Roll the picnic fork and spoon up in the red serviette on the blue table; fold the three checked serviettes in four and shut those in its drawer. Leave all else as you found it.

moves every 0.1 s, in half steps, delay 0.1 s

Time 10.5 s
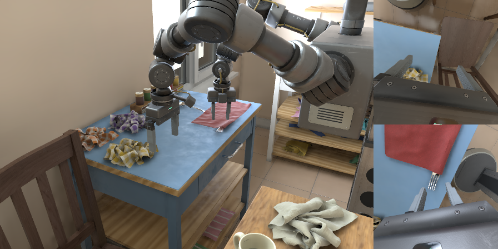C525 R534638560500600500600500501048e571532596 L481616469500600500448500414110e511516423

R499522504500532500500
R499522504500534500500
R501522504500534500500
R501522504500534500500
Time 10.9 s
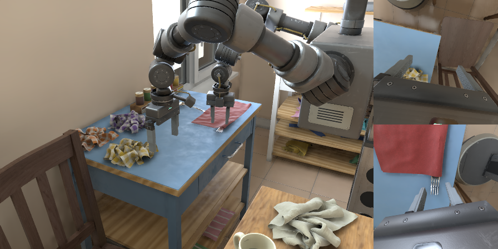C525 R533644561500600500596500473048e569538598 L481616469500600500448500414110e511516423

R501522504500534500500
R499520504500532502500
R498512502500518502500
R500504500500506500500
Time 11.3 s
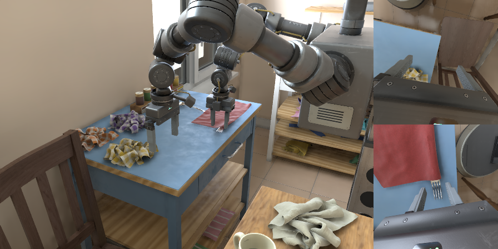C525 R533648562499600500587501451048e569543599 L481616469500600500448500414110e511516423

hold
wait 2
R500504502
R500508502
R500512502
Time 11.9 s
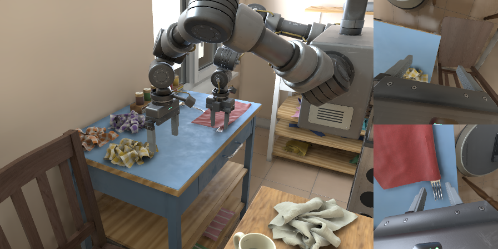C525 R533649562500600500587500450048e568544599 L481616469500600500448500414110e511516423

R502512502
R502512502
R500510502
R500510502
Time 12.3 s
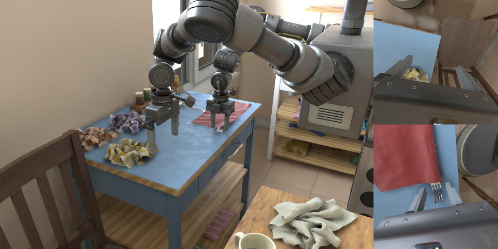C525 R533651562500600500587500450048e568546600 L481616469500600500448500414110e511516423

hold
R500504500
R500504498
hold
